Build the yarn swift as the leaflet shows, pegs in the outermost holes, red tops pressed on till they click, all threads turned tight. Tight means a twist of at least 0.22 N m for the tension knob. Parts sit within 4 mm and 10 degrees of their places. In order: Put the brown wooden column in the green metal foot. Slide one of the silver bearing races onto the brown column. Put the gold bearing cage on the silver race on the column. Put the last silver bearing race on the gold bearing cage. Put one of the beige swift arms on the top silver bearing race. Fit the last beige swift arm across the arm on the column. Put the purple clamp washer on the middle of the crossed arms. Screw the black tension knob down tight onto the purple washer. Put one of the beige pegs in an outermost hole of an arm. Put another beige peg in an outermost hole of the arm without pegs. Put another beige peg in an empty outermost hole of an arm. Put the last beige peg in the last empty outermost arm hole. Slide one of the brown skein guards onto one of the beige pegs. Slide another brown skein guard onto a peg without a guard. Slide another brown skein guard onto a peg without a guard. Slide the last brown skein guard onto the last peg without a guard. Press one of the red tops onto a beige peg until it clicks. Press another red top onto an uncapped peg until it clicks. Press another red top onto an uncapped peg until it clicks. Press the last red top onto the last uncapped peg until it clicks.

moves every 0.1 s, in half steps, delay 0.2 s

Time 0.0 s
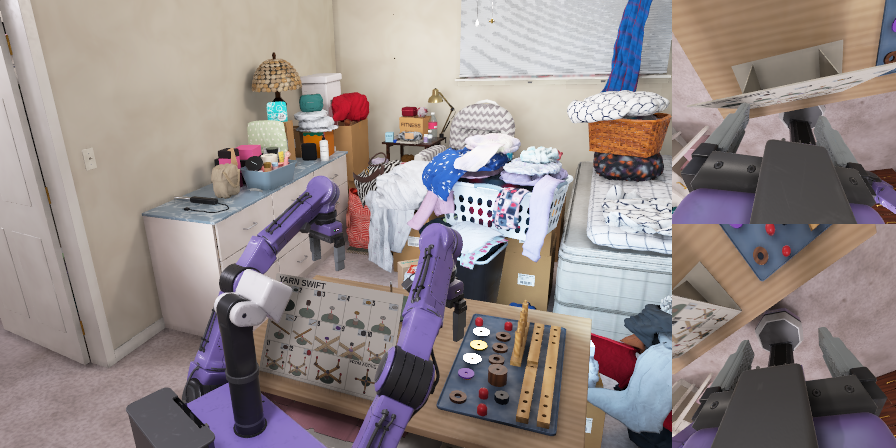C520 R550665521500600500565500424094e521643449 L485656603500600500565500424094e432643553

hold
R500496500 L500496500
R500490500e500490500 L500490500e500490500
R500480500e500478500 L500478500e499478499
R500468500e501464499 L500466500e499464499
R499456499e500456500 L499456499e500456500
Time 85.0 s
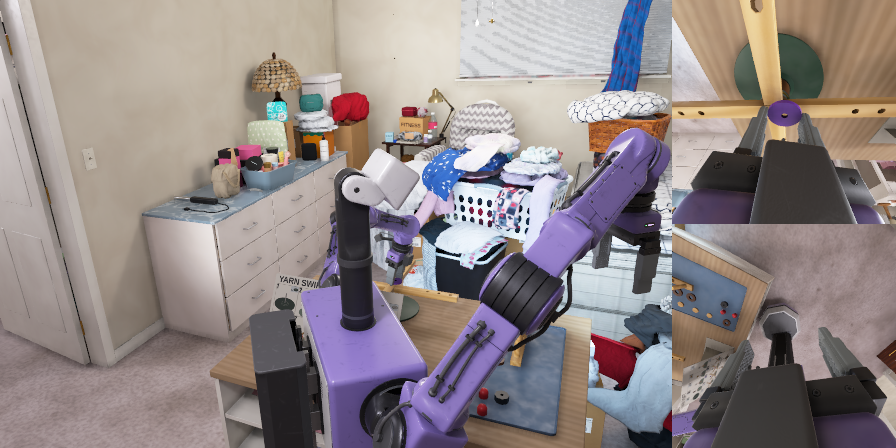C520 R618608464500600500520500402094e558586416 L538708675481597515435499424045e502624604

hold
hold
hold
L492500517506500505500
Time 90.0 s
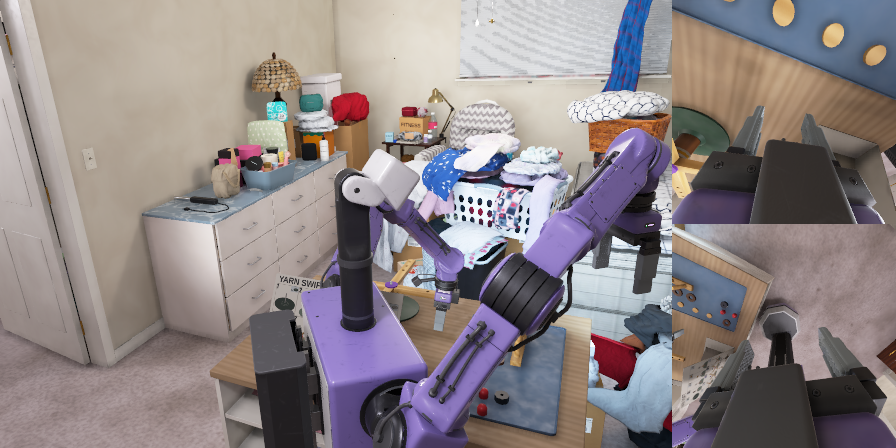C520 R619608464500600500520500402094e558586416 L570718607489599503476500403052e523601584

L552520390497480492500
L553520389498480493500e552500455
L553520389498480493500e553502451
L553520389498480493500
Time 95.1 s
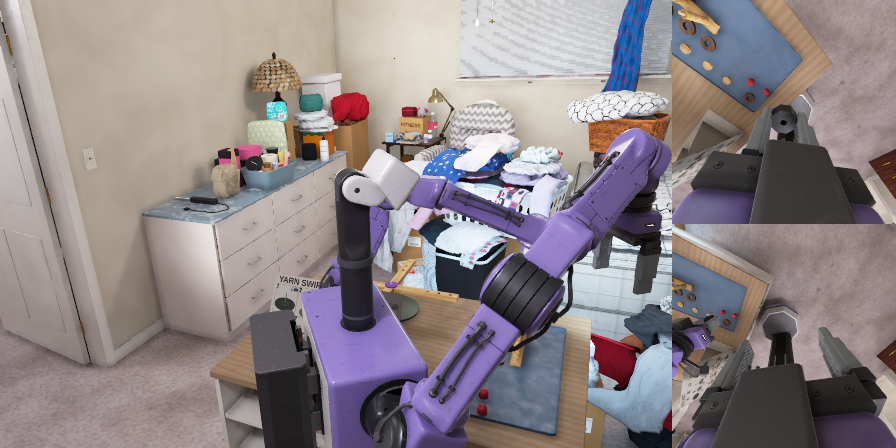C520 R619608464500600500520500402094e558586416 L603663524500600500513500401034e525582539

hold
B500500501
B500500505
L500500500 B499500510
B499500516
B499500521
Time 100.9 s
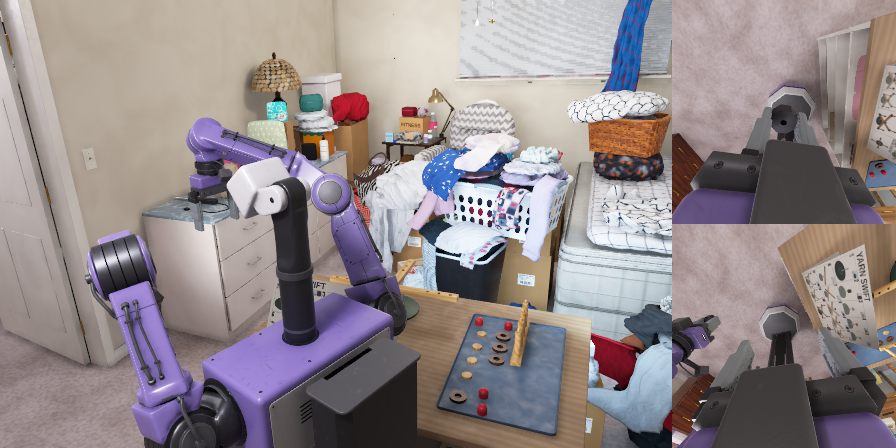C520 R415607567499600500568500573094e487586546 L374663520499600500573501568034e406582448

L490502496 B546503576
R494498495 B550504582
B553505585
L500500497 B554505586
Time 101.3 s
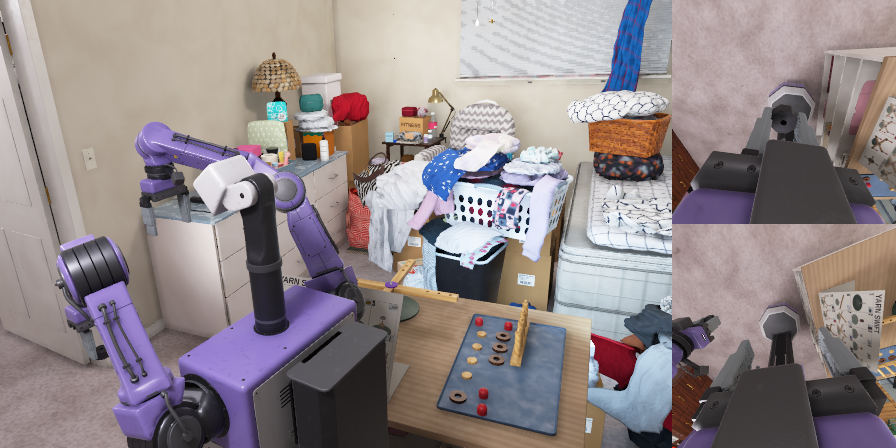C520 R378608564500600500553500585094e455586557 L348663510500600500559500581034e394582445

B554506583
B552506579
B548505571
B542504560
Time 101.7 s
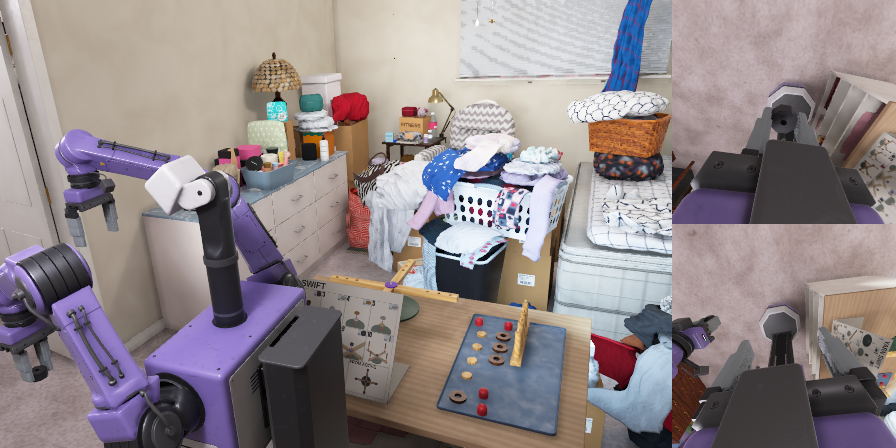C520 R337608550500600500531500595094e414586561 L321664490500600500538500593034e381582438

L504498501 B535504549
R509496502 B527503537
L506496503 B518503522
R507498504 L506496503 B508502508
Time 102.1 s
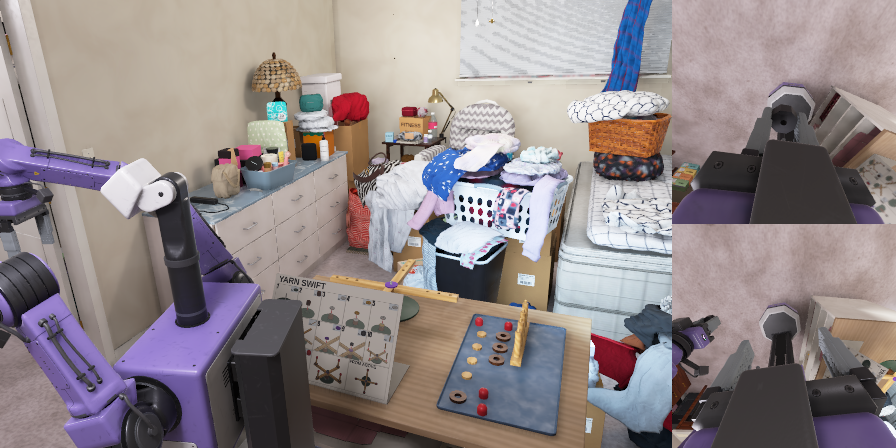C520 R312608535500600500516500599094e386586559 L305664474501600500523500597034e374582432

R509498505 L506496505 B503502499
B505502494
B510502491
L496502499 B514502486
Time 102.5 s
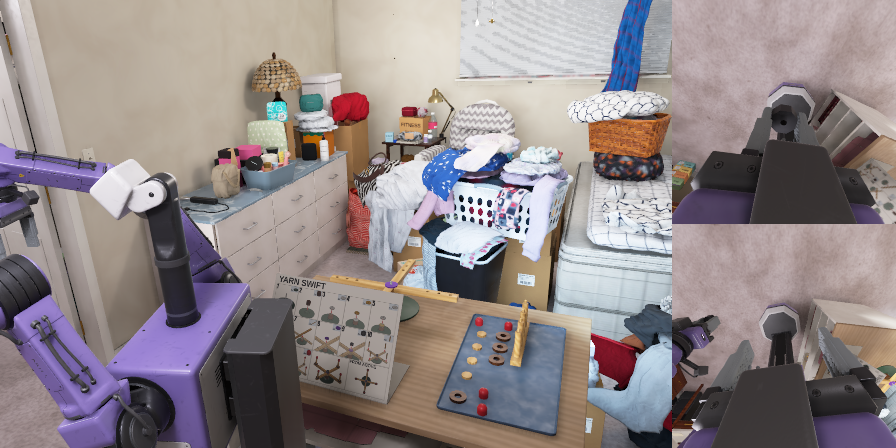C520 R310608535500600500515500599094e383586559 L304663473500600500522500598034e371582432

B518502480
B523502475
L500500503 B527501469
R503500503 B531501462
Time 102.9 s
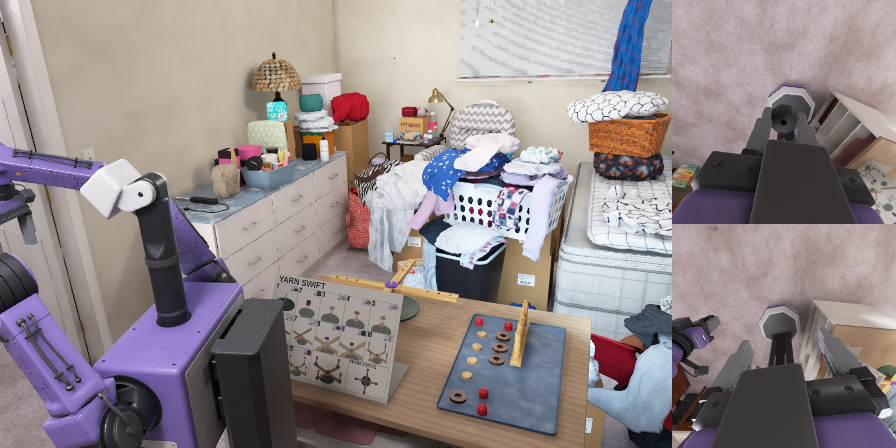C520 R304608540500600500518500598094e378586562 L295664478500600500525500597034e362582435

B535500458
L497500503 B540499454
B543499449
R497500503 B547498447
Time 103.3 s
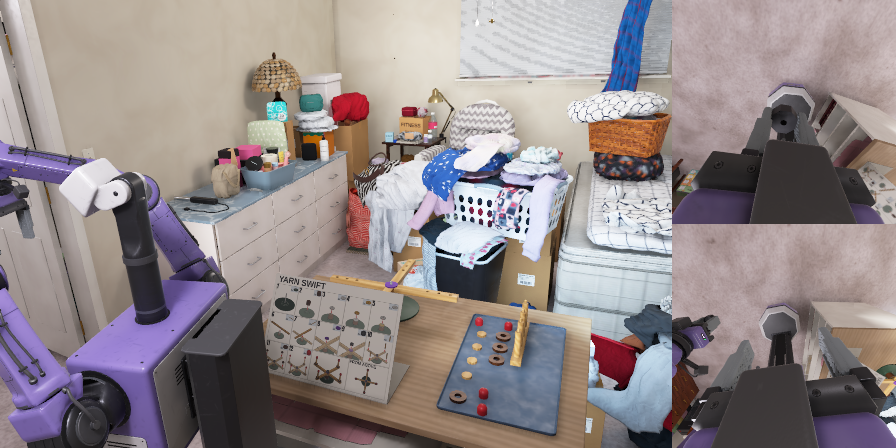C520 R295608553500600500527500596094e370586569 L281663493500600500533500594034e343582444

R500500503 B550497444
B554497442
B557496442
B560495440
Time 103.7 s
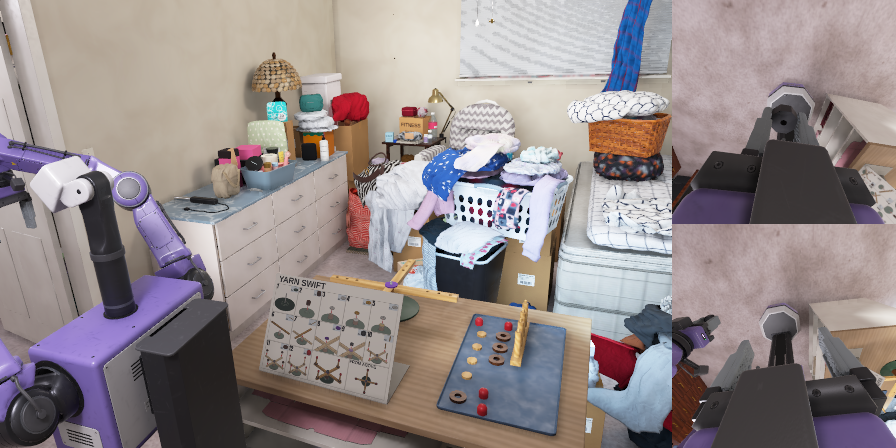C520 R285608575500600500540500592094e362586580 L263663517500600500546500589034e318582460

B562495438
B564495439
R502500504 B567494438
B569494437
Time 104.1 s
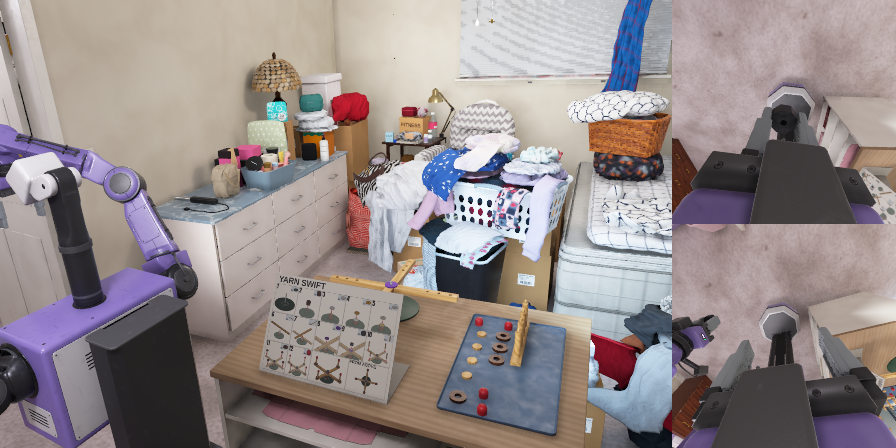C520 R276608604500600500555500584094e353586595 L244663551500600500561500579034e289582485

L502500504 B571494438
B573494439
R501500501 B574494438
B574494438
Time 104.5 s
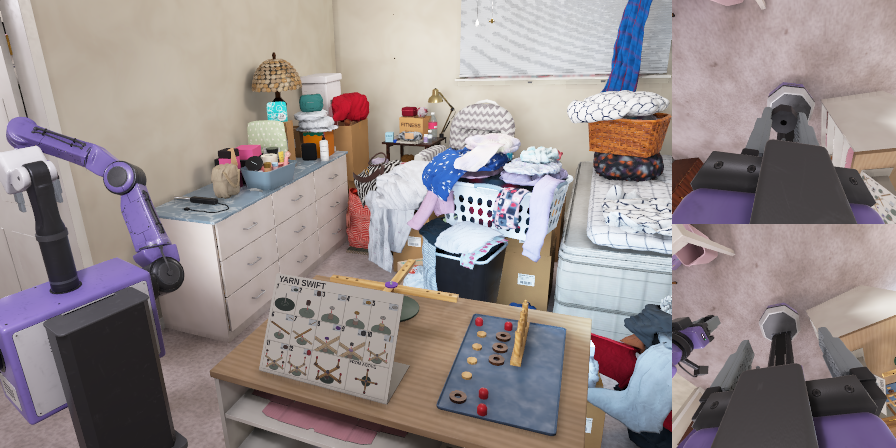C520 R273608638500600500570500571094e346586615 L231663592500600500575500566034e262582519

B575494437
B576494437
B576494437
B575494437
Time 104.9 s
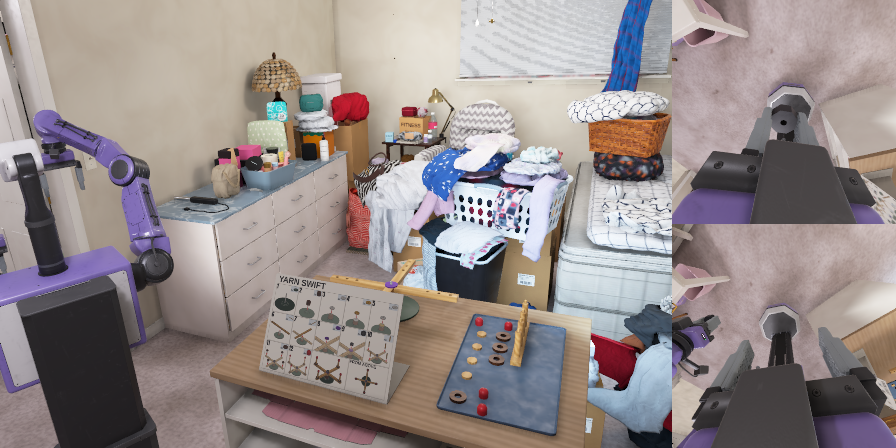C520 R275608674500600500583500556094e343586636 L225663637500600500587500550034e241582559

B575494437
B575494438
B574495440
B573495441
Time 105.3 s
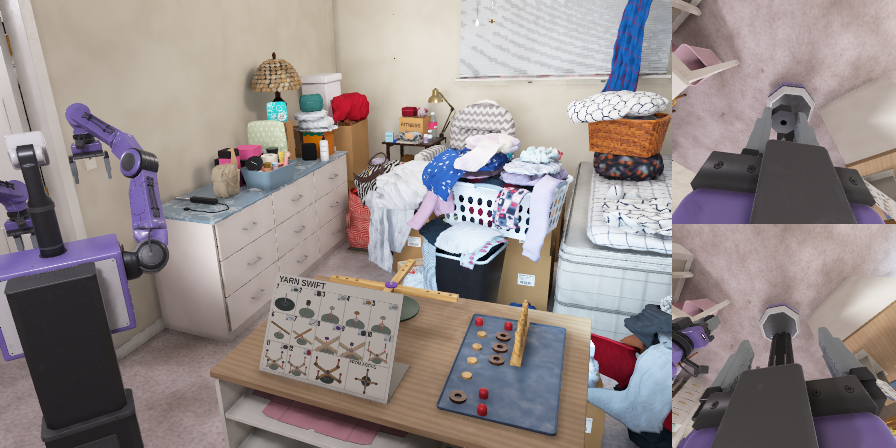C520 R285608709500600500593500538094e344586658 L229664683500600500595500531034e228582604

B571495441
B570495443
B568496446
B566496448
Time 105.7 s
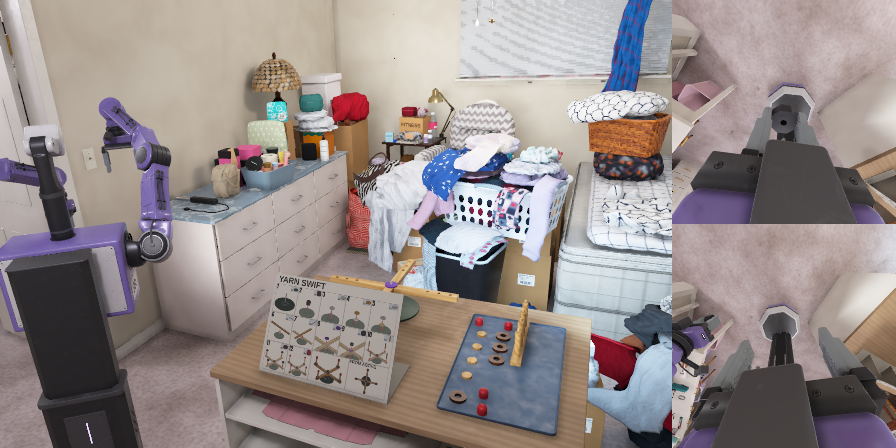C520 R303608743500600500599500517094e349586679 L243664730500600500600500510034e225582648

B563497450
L500498497 B561497452
B558498454
B556498455
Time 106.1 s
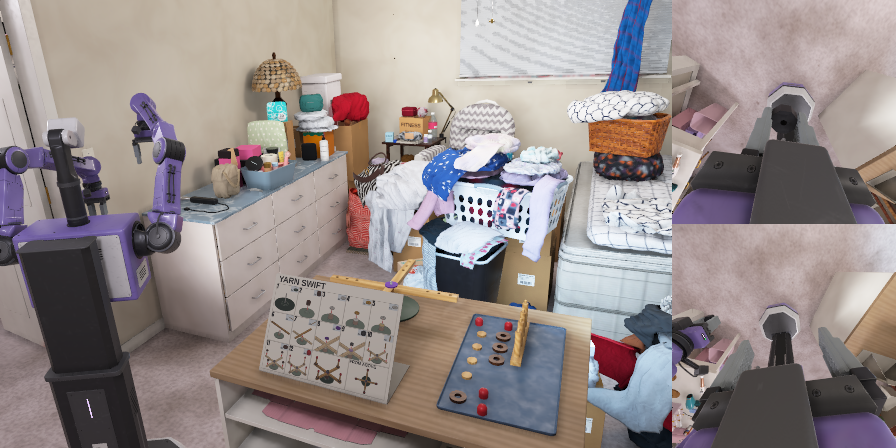C520 R322608767500600500600500500094e356586696 L260664764500600500600500493034e229582686

B553498458
B549498460
B545499464
R498498496 B542499467
